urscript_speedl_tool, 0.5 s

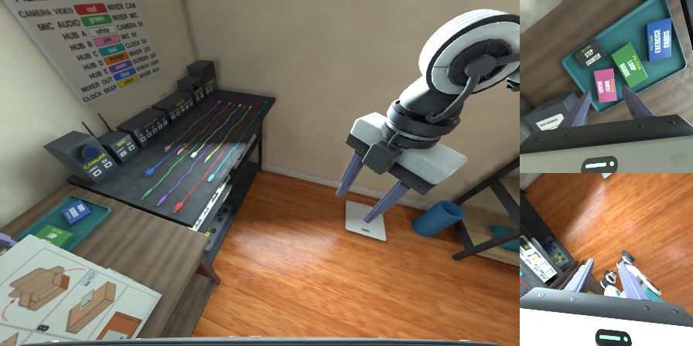R 199 303 199, 0 100 1, 50 0 -87, 60. L -673 475 138, 0 100 1, 65 0 76, 73. Base. Head 0 47. Camera 1356, 0 73 68, 100 0 0

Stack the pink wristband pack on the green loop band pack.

speedl(in_tool([0.000, 0.000, 0.000, 0.00, 0.00, 0.00]), a=5) # right
rq_move(135) # right
speedl(in_tool([-0.003, 0.000, 0.085, 0.00, 0.00, 0.02]), a=5) # left
rq_move(120) # left
set_base([0.000, 0.000, 0.000])
set_head([0.00, 0.00])
